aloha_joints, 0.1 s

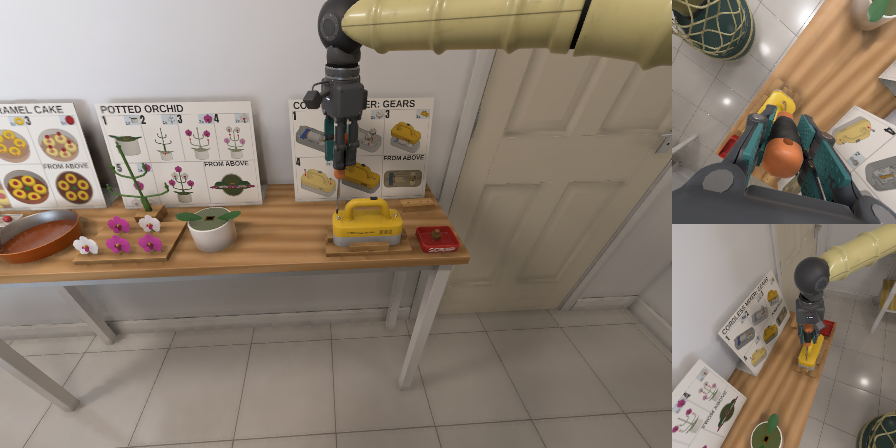R joints 127 16 71 88 -54 -85 -60, 718 95 250, 0 1 -100, 83 56 0, 30. Torso joints 504. Camera 136 14 515, 78 12 -61, 16 -99 0
[2.217, 0.272, 1.241, 1.528, -0.937, -1.480, -1.042, 0.27, 0.504]

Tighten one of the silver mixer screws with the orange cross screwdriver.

[2.164, 0.288, 1.315, 1.527, -0.998, -1.525, -1.482, 0.19, 0.504]
